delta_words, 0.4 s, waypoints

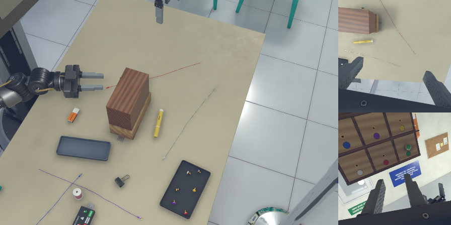R -206 1197 846, 100 1 2, -2 -7 100, 36. L 29 970 982, 0 100 0, 47 0 88, 110. Camera 1388, 3 86 52, 100 -3 0

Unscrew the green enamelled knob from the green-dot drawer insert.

R right 20 down 42 away 65 tipnear 18 cw 20 tipleft 2 L right 0
